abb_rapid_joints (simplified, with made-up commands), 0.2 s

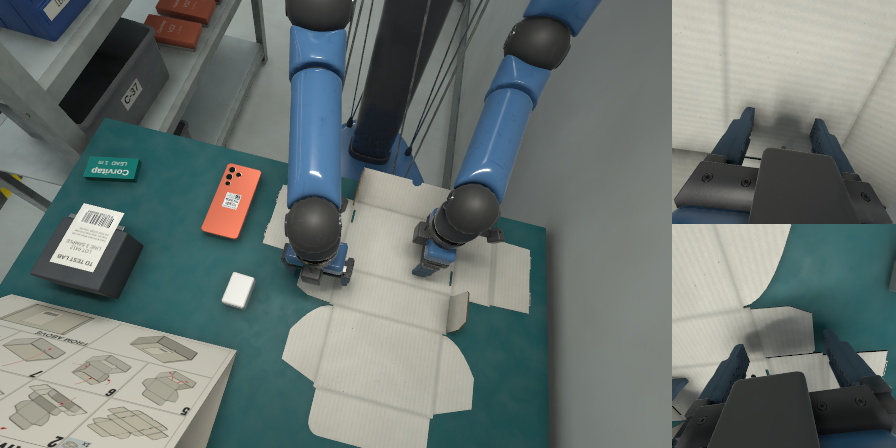R joints -13 32 47 5 -78 13, 590 -75 31, 0 9 -100, -2 -100 -9, 94. L joints -12 12 74 0 -87 -79, 497 126 15, 0 0 -100, -100 2 0, 70. Torso joints 774. Base. Camera 765 -68 687, -39 0 -92, -22 97 10
T_ROB_R: MoveAbsJ [-13.2,31.6,47.5,5.1,-77.9,13.2], v10, fine, tool0;
T_ROB_R: g_MoveTo 94.0;
T_ROB_L: MoveAbsJ [-12.1,12.4,74.3,0.0,-86.9,-79.1], v10, fine, tool0;
T_ROB_L: g_MoveTo 70.4;
Set_torso [774.3];
Set_base [0.0,0.0,0.0];

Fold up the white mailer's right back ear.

T_ROB_R: MoveAbsJ [-13.2,32.4,45.7,5.1,-77.1,13.1], v40, fine, tool0;
T_ROB_L: MoveAbsJ [-12.1,12.8,71.6,0.0,-84.9,-79.1], v60, fine, tool0;
T_ROB_L: g_MoveTo 69.9;
Set_torso [773.4];
